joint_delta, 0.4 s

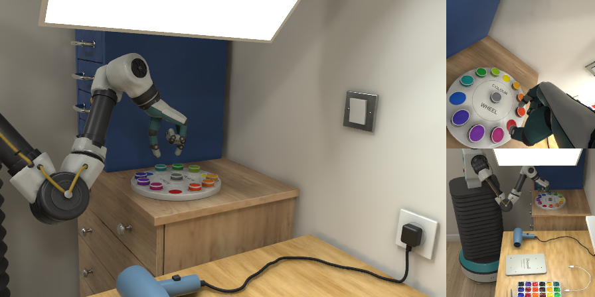R joints 26 29 128 17 -113 31, 462 -348 113, 0 0 -100, 93 -36 0, 24, tips 15 20 125, 15 74 125, 6 43 74, -10 40 66, -22 39 59. Torso joints 284. Base. Camera -275 -1099 377, 77 60 -23, 63 -78 5

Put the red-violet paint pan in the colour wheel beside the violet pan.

done
